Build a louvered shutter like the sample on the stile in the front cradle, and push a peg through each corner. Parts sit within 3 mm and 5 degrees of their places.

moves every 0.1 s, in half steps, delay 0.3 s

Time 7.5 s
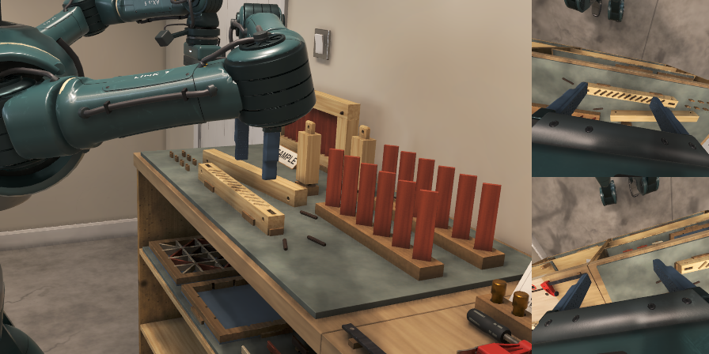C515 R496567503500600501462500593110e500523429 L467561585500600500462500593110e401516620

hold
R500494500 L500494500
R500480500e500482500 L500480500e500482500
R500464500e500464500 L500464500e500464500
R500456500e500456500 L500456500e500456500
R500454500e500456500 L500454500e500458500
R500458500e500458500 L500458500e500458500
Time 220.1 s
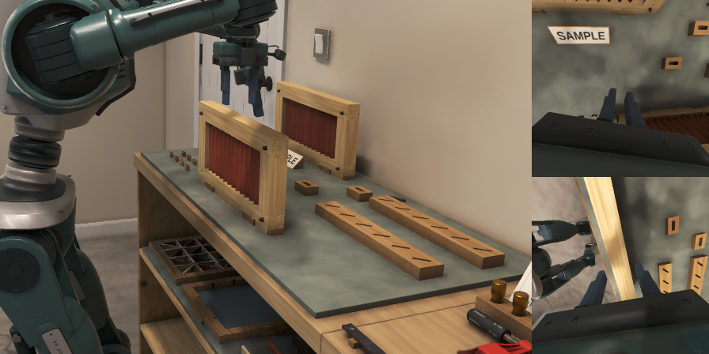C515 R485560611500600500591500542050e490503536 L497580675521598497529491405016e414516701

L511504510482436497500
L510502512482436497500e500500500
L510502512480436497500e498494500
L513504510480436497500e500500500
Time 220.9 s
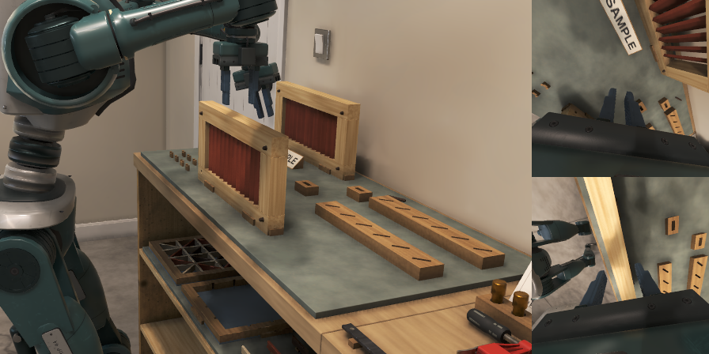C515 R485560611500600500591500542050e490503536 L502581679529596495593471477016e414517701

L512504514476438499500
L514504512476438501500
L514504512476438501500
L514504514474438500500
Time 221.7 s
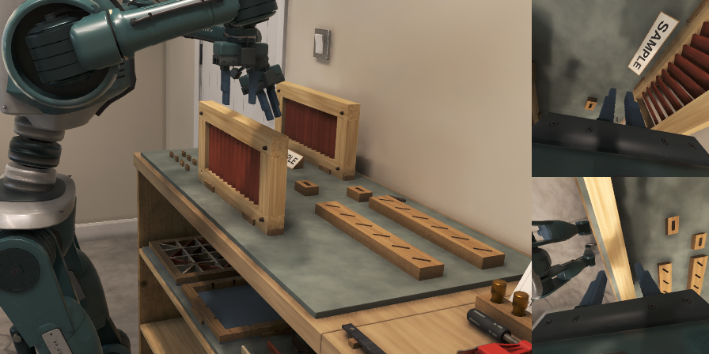C515 R485560611500600500591500542050e490503536 L507583685536593491568480571016e414520701

L519508523482460501500
L521508523490478501500
L512504514
L503502505498498500500
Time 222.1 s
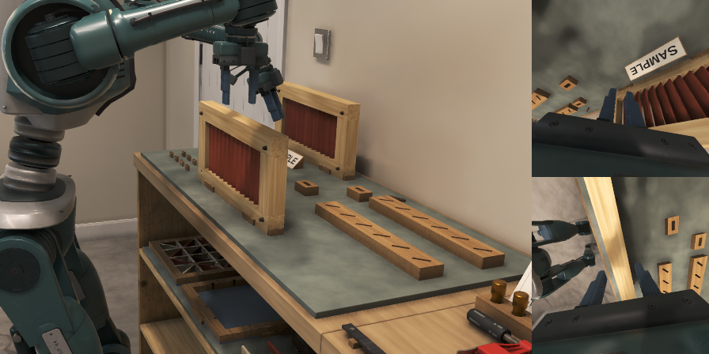C515 R485560611500600500591500542050e490503536 L511585689540591489532497595016e416520701

L500500500
hold
hold
B500499492
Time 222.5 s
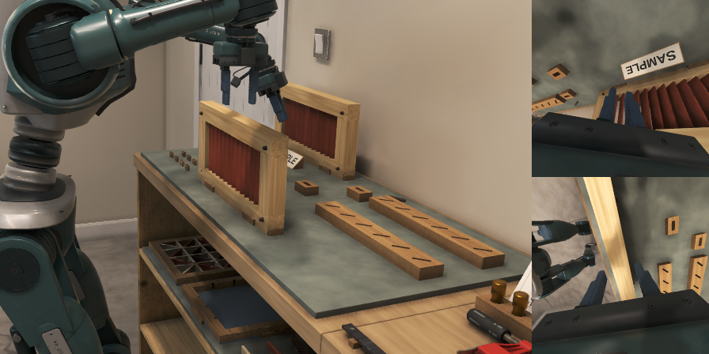C515 R485560611500600500591500542050e490503536 L513586692541591489525501597016e417520700

B501497477
B502495461
B503494448
B503493439
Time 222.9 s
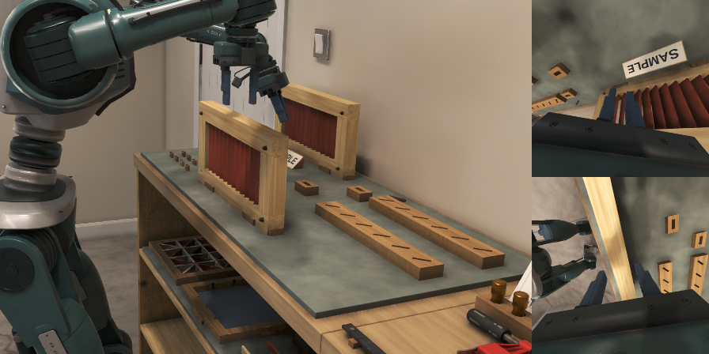C515 R486560608500600500592500540050e489503533 L517586688540591487528501596016e421520699

B503493434
B503493433
B503492434
B502493443
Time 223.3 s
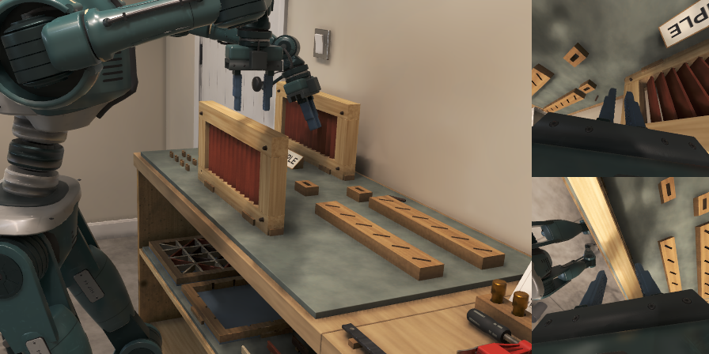C515 R494560588500600500597500522050e484503514 L539586661537591480545501589016e446520690

B502495453
B502497467
B501498482
hold
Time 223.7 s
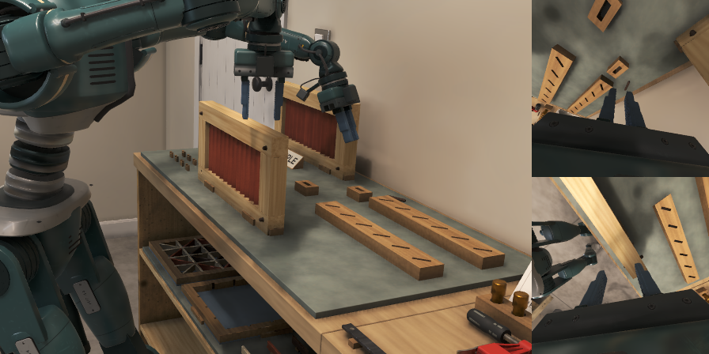C515 R498560567500600500600500505050e474503496 L555585631533591474560500580016e469520676

hold
hold
hold
hold
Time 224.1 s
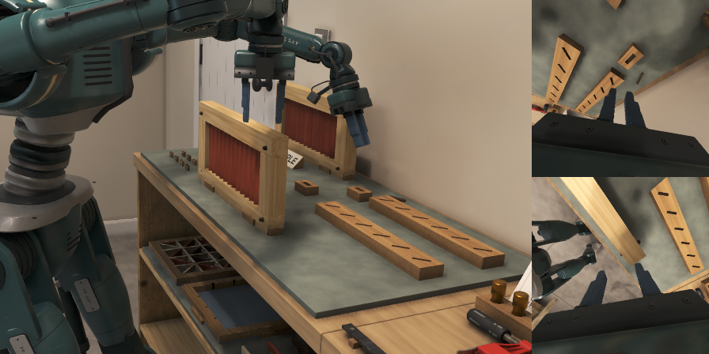C515 R498560564500600500600500501050e472503493 L557586626532591473563501578016e473520673

hold
hold
L518518504500500500503
L537538507500500500514
L555556510
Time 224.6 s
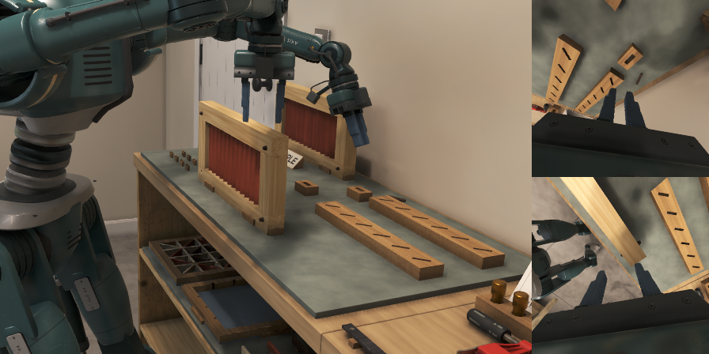C515 R498560564500600500600500501050e472503493 L557586626532591473563501578016e473520673

L565568513500498500508
L563574515
L555576514
L537566509
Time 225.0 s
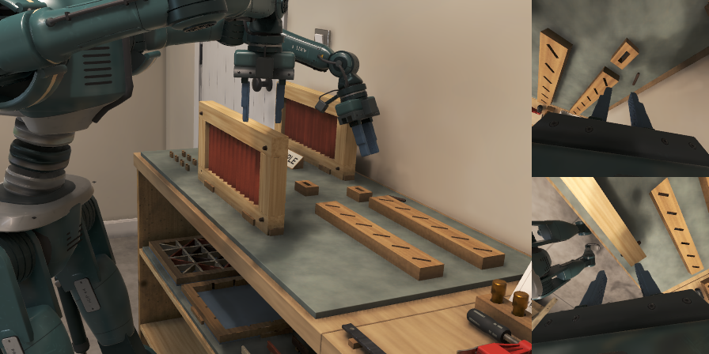C515 R498560564500600500600500501050e472503493 L566595628532591473563501578035e481526664

L518550504
L506524503
hold
hold
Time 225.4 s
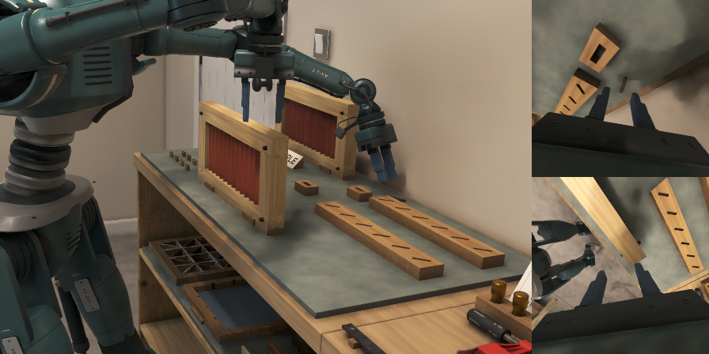C515 R498560564500600500600500501050e472503493 L576610630532591473563501578036e488536654

L500500500
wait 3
L502512500500498500484
L502522500
L500524500
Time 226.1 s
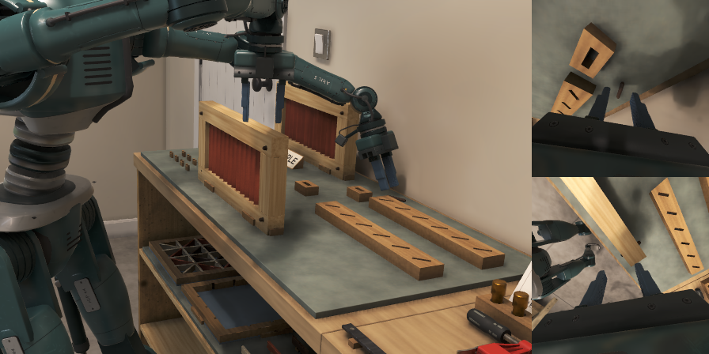C515 R498560564500600500600500501050e472503493 L577612630533591474562500578036e488536654

L500518502
L500514502
L502512500
L502508498
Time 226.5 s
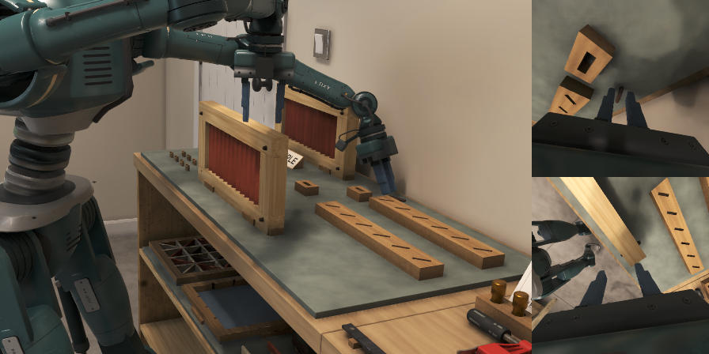C515 R498560564500600500600500501050e472503493 L577616630533591474562500579020e489539652

hold
hold
L500506500500500500480
hold
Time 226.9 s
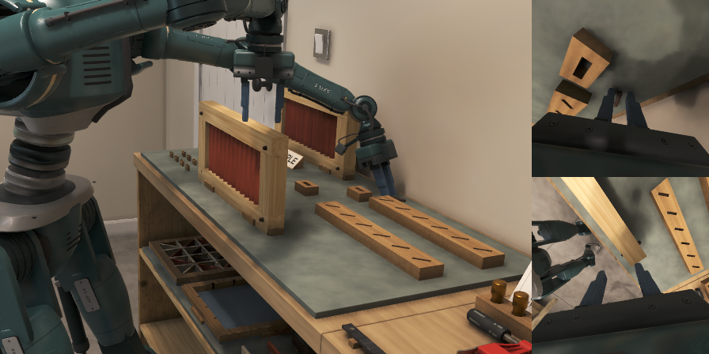C515 R498560564500600500600500501050e472503493 L577617631533591474562500579020e489540651

hold
L497506495
hold
hold
hold
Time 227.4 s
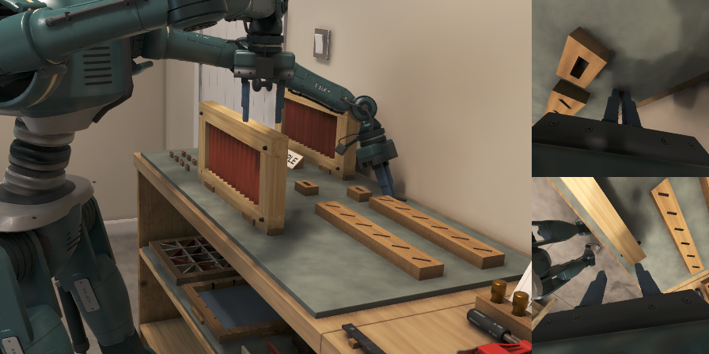C515 R498560564500600500600500501050e472503493 L577617631534590474561499579007e489540651

hold
L496484499500500500500
L490460503500502500500
L464444511500516498500
L429452518500534500500
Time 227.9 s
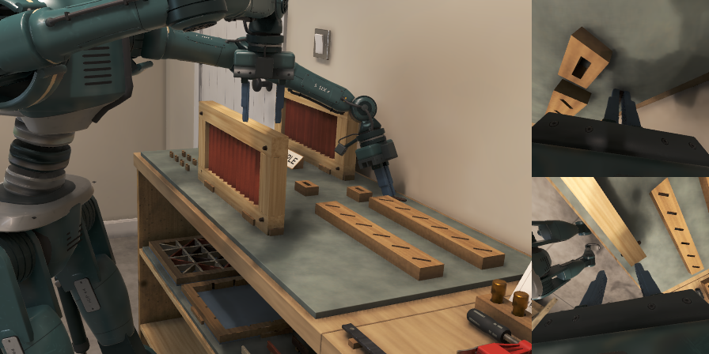C515 R498560564500600500600500501050e472503493 L577617631534590474562500579006e488539652

L410464526500548500500
L401478526500560500500
L402488523500564502500
L408494521500566502500
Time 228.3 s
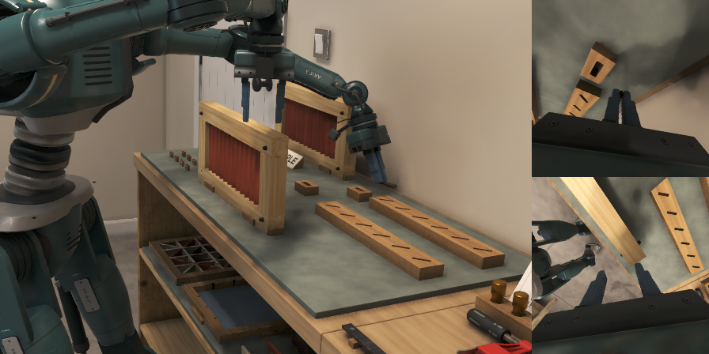C515 R498560564500600500600500501050e472503493 L566607633529590469574499567006e478532667

L412500522500566500500
L416502523500566500500
L416506524500566502500
L420508525500566502500
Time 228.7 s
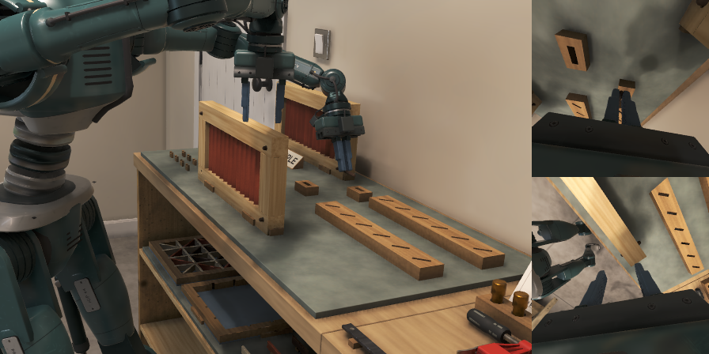C515 R498560564500600500600500501050e472503493 L545604638512591459597499526006e468531677

L421510527500564500500
L423512532500564500500
L422512537500564500500
L417512541500564502500
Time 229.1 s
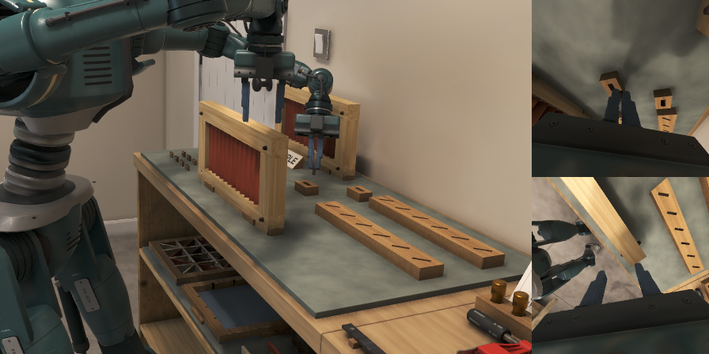C515 R498560564500600500600500501050e472503493 L527606644490591459597499476006e462531681

L413514544500566502500
L411514546500562500500
L405512543500554500500
L404510535500546500500
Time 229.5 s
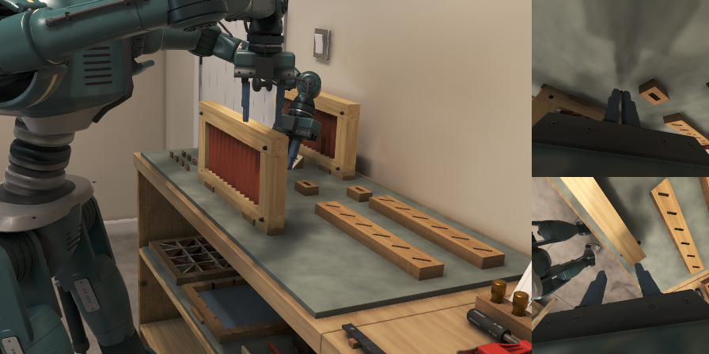C515 R498560564500600500600500501050e472503493 L509609652471590468574500433006e455531685

L423506517500526500500
L445504502
L472502498500502500500
hold
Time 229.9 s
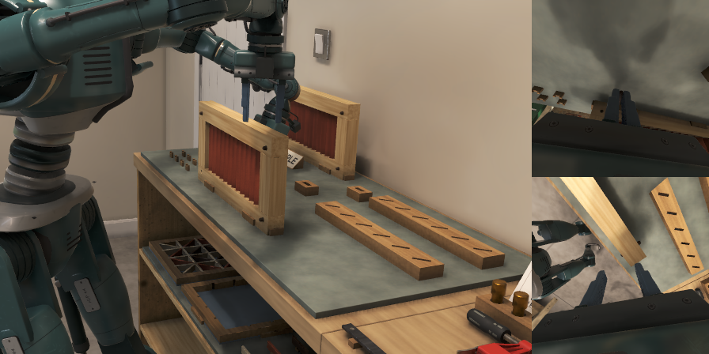C515 R498560564500600500600500501050e472503493 L488611660462590481543499410006e442529689

hold
hold
hold
hold
